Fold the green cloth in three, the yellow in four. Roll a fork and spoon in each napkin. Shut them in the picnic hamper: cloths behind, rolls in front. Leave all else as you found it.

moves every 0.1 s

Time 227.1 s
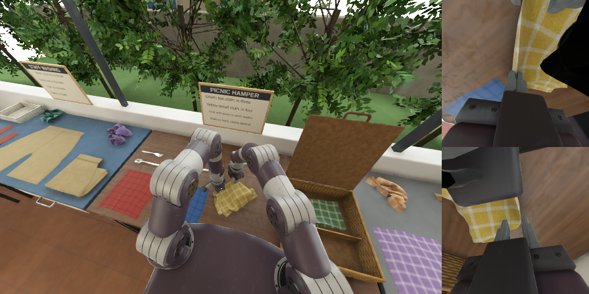C548 R523703364500600500449500586029e534593321 L495712350500600500551500414005e488587332 E515548

R513481484500499500500 L500499499496500498500
R516489476500497500500 L500499499493500496500
R519492468500496500500 L501499499491500494500
R519494460500496499500 L501499499490500494500
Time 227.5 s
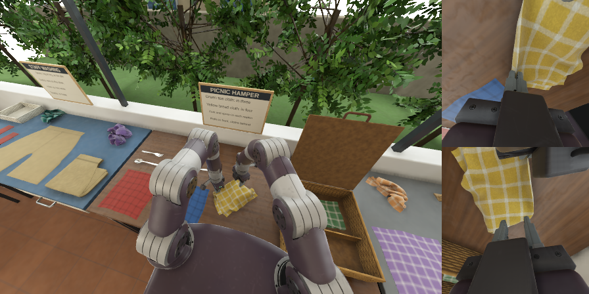C548 R529698355499600500446499584036e537583318 L495712350505599491550489414005e485588334 E515548

R515495457500496499500 L501499499490500494500
R507497457499495500500 L500499499491500494500
R497499459499494500500 L499499499491500494500
R487501461499493499500 L499499500491500495500
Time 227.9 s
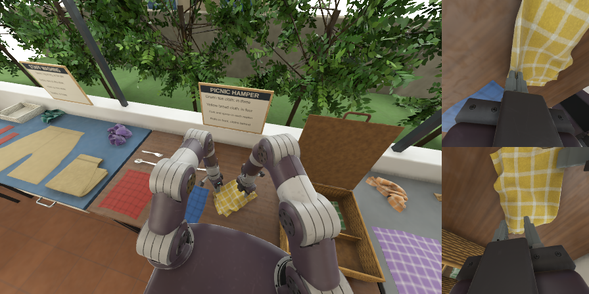C548 R532697338500600500440499580036e538575313 L495712350514596477549473417005e480592337 E515548

R479503462500492499500 L499500500491500495500
R476504465500491500500 L499500499491500495500
R476505471499491500500 L500499499492500495500
R476507479499493500500 L501499498494500496500
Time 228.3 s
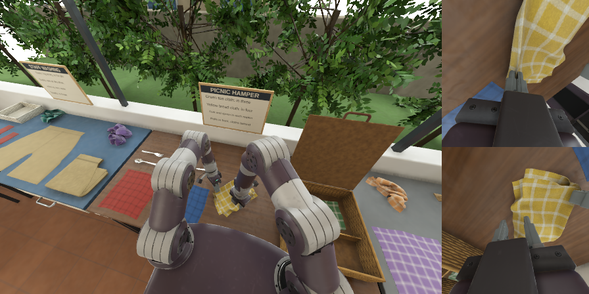C548 R523698324500600500431500572036e529574308 L495712350521591465546459421004e477597340 E515548

R475510487500494501500 L501499499497500498500
R475513492500495501500
R476515495500496500500
R478515499500497500500
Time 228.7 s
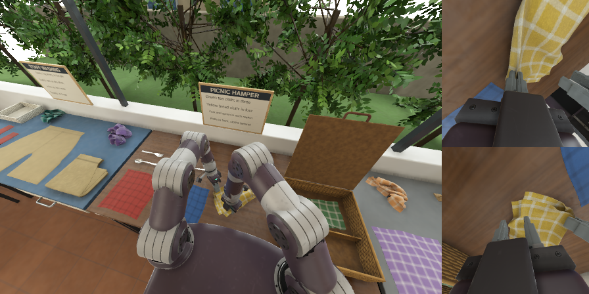C548 R512704320500600500426500567036e519579307 L495712350523590463545456422004e476598341 E515548

R483514501
R488512502500499501500
R493510502
R496507501
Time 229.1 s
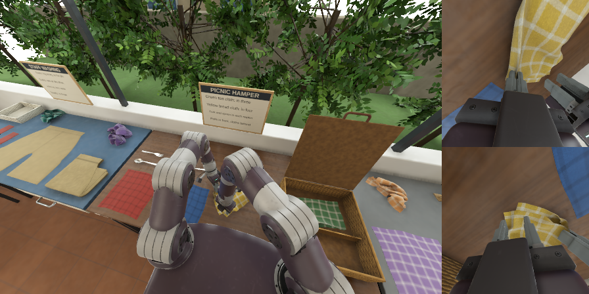C548 R507709321500600499424500565036e515585308 L495712350523590463545456422004e476598341 E515548

hold
R500500499
hold
hold
R501502500
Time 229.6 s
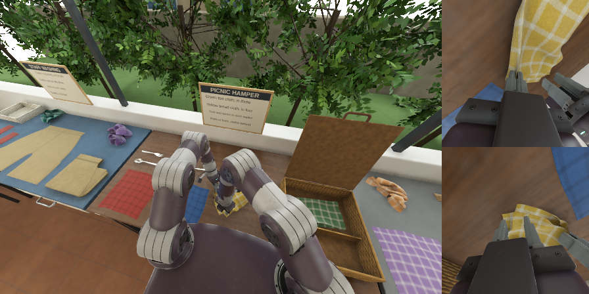C548 R506710322500600500424500565036e515586308 L495712350523590463545456422004e476598341 E515548

R501506501
R501511501
R501513500
R501513499
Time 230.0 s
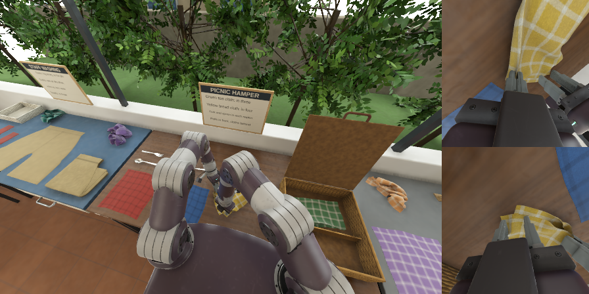C548 R506715322500600499424500565036e514590309 L495712350523590463545456422004e476598341 E515548

R500511499
R500507499
R501503499
R501501499
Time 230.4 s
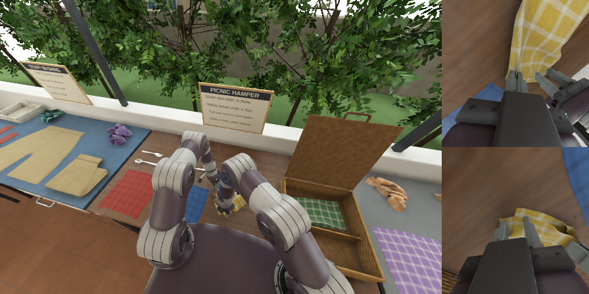C548 R506718322500600500424500565036e514593310 L495712350523590463545456422004e476598341 E515548

hold
hold
R501501499500500500492
hold
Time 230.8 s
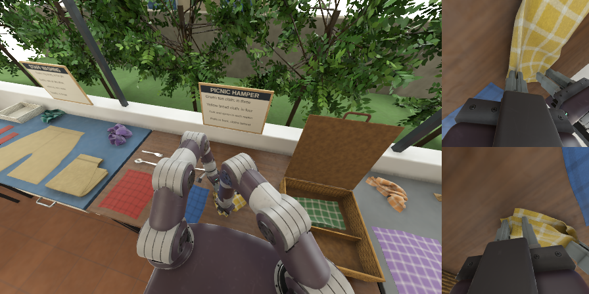C548 R506718323499600500424500565029e514593310 L495712350523590463545456422004e476598341 E515548

hold
hold
R501501499500500500495
hold
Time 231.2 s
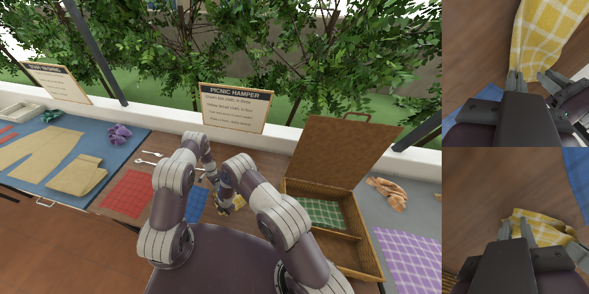C548 R506718323499600500424499565024e514593310 L495712350523590463545456422004e476598341 E515548

hold
hold
R501501498500500499494
hold
hold
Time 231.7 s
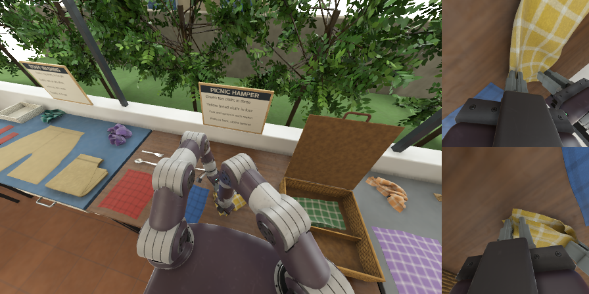C548 R506718323500600500424500565018e514593310 L495712350523590463545456422004e476598341 E515548

hold
R501501498500500500493
hold
hold
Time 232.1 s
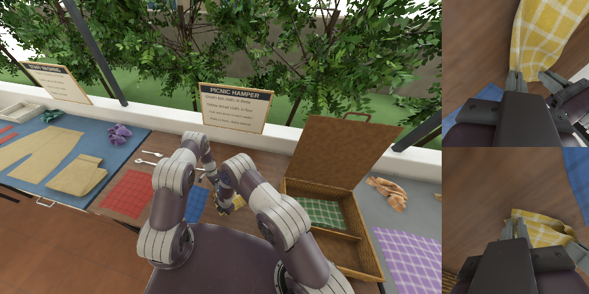C548 R506718323500600500424500565012e514593310 L495712350523590463545456422004e476598341 E515548

R501501498499500500494
R501501498499500500494
hold
hold
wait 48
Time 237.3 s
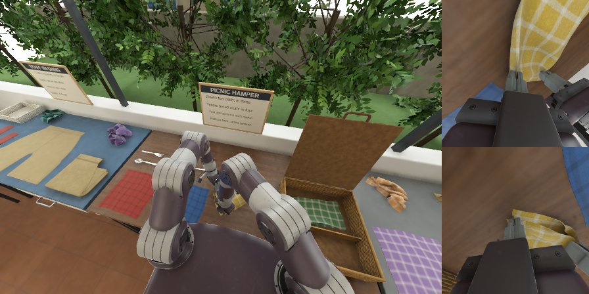C548 R506718323500600500424500565003e514593310 L495712350523590463545456422004e476598341 E515548

R501498499500501500500 L500497499
R501495499500502500500 L500495499500500501500
R501489500500503500500 L500492500501500501500
R501482501500504500500 L500488500502500501500
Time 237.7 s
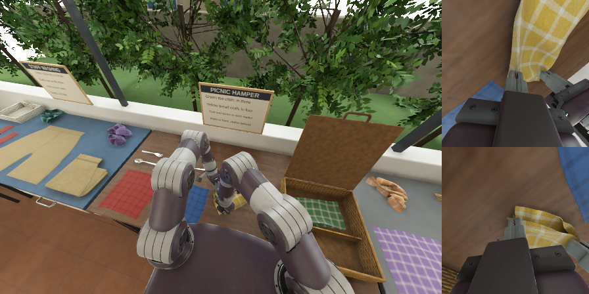C548 R506715323500600499426500567003e514591309 L495710350522591463546457422004e477596340 E515548

R502478503500504500500 L500485500503500502500
R503477503500504500500 L501483500503500502500
R503476504500505500500 L501481501502500502500
R503474505500505500500 L501480503502500501500
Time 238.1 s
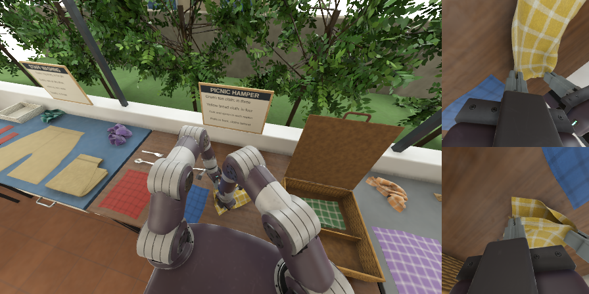C548 R507705325500600500431500572003e517583308 L495703351519592467547462420004e477589338 E515548

R504472507500505500500 L501478504502501501500
R505471509500506500500 L502475506
R507469510500506500500 L504472508501500501500
R508468511500506500500 L505471511501500501500
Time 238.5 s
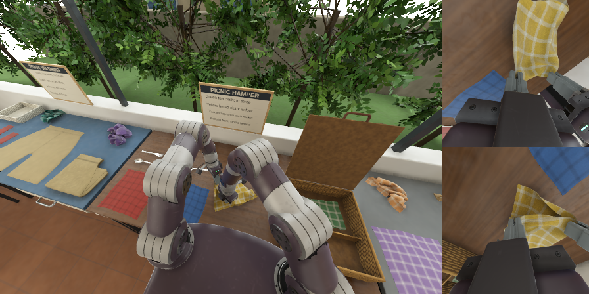C548 R510693329500600500437500578003e522573305 L496692355518593469547464419004e477581335 E515548

R508468513500506500500 L505471512501500501500
R507470513500506500500 L505472512501500501500
R506471513500506500500 L505472512502500501500
R506472513500505500500 L505473512502500501500
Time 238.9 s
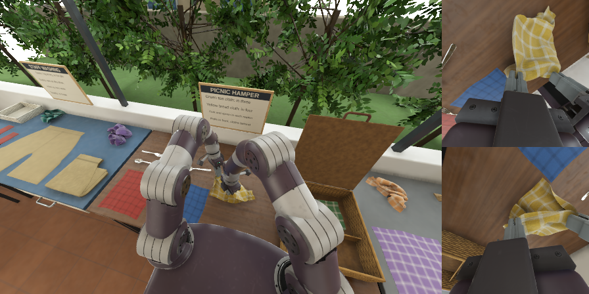C548 R512680335499600500444500583003e527565302 L498681360517594471547467418004e477574333 E515548

R505474513500505500500 L505475512502500501500
R505476512500504500500 L505478511
R504482509499503500500 L504482509501500501500
R503488507500502500500 L503488506
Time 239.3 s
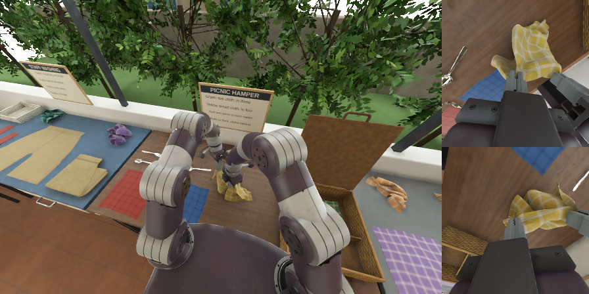C548 R514672340499600500449500586003e531560301 L499673365516595473548469418004e478570331 E515548

R502494503 L502494503
R501497500500501499500
hold
R500499498500500500500
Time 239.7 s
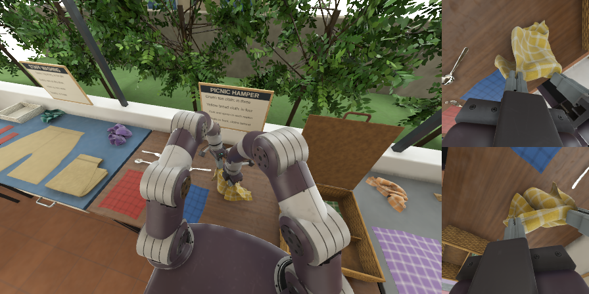C548 R514671340500600500450500586003e531559300 L499672366516595473548469418004e478570331 E515548

hold
hold
hold
R500500499
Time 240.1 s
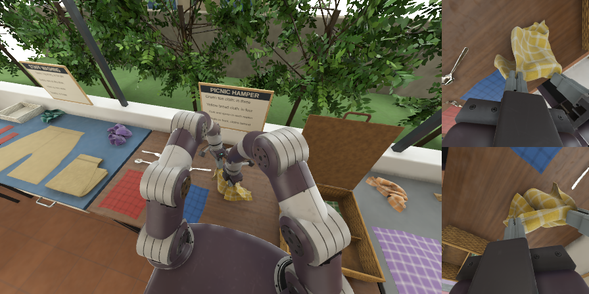C548 R514671340500600500450500586003e531559300 L499672366516595473548469418004e478570331 E515548

hold
hold
hold
hold
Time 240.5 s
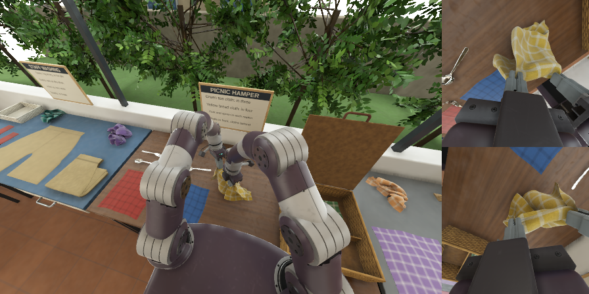C548 R514671340500600500450500586003e531560300 L499672366516595473548469418004e478570331 E515548

R501499499
hold
hold
hold
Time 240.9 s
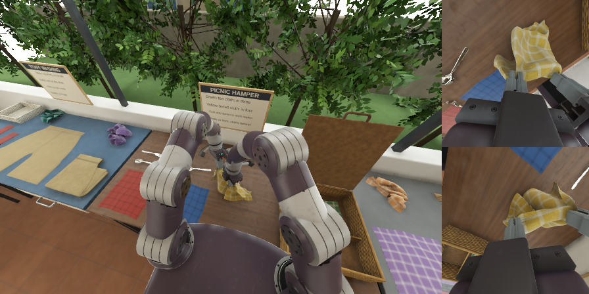C548 R514671340500600500450500586003e531560300 L499672366516595473548469418004e478570331 E515548

hold
hold
hold
hold
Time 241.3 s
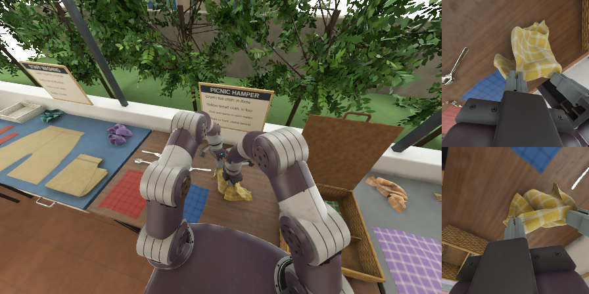C548 R514671340500600500450500586003e531560300 L499672366516595473548469418004e478570331 E515548

hold
hold
hold
hold
hold
